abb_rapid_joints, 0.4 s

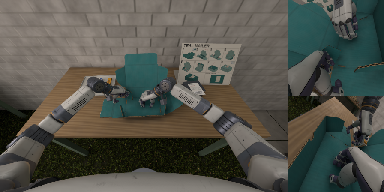R joints 48 27 -59 90 73 -67 -35, 521 -20 797, 1 0 -100, 12 99 0, 28, tips 15 24 124, 21 67 125, 4 68 125, -12 70 121, -28 72 109. L joints 38 39 -43 97 62 -65 -16, 559 151 808, 1 0 -100, -60 80 -1, 29, tips 16 -17 107, 16 -77 108, 6 -44 74, -10 -40 66, -21 -39 59. Torso joints 659. Base. Head 0 50. Camera 124 0 1366, 65 0 -76, 0 -100 0
T_ROB_R: MoveAbsJ [48.2,26.5,-58.6,90.3,73.2,-66.7,-35.3], vmax, fine, tool0;
T_ROB_R: g_MoveTo 28.4;
T_ROB_R: Set_thumb [14.7,24.1,123.8];
T_ROB_R: Set_index [21.1,67.0,124.6];
T_ROB_R: Set_middle [3.8,68.0,124.7];
T_ROB_R: Set_ring [-12.0,70.3,121.3];
T_ROB_R: Set_little [-27.7,71.9,109.4];
T_ROB_L: MoveAbsJ [37.9,38.6,-42.8,97.0,62.4,-65.0,-16.2], vmax, fine, tool0;
T_ROB_L: g_MoveTo 28.7;
T_ROB_L: Set_thumb [15.8,-16.5,106.7];
T_ROB_L: Set_index [16.0,-76.8,107.7];
T_ROB_L: Set_middle [6.1,-43.6,74.1];
T_ROB_L: Set_ring [-9.7,-40.2,65.7];
T_ROB_L: Set_little [-21.3,-39.4,59.4];
Set_torso [658.6];
Set_base [0.0,0.0,0.0];
Set_head [0.0,49.9];

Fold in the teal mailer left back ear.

T_ROB_R: MoveAbsJ [47.3,26.3,-58.9,89.1,73.3,-65.7,-36.6], vmax, fine, tool0;
T_ROB_R: g_MoveTo 13.0;
T_ROB_R: Set_thumb [14.9,29.1,123.0];
T_ROB_R: Set_index [21.1,66.0,124.6];
T_ROB_R: Set_middle [3.8,67.8,124.9];
T_ROB_R: Set_little [-27.6,71.7,109.4];
T_ROB_L: MoveAbsJ [37.7,41.5,-41.6,95.9,68.2,-65.4,-22.9], vmax, fine, tool0;
T_ROB_L: g_MoveTo 28.9;
T_ROB_L: Set_thumb [16.0,-16.4,106.7];
T_ROB_L: Set_index [16.0,-77.8,106.7];
T_ROB_L: Set_middle [6.1,-43.7,73.9];
T_ROB_L: Set_little [-21.1,-39.5,59.2];
Set_torso [657.8];
Set_base [0.0,-0.1,0.0];
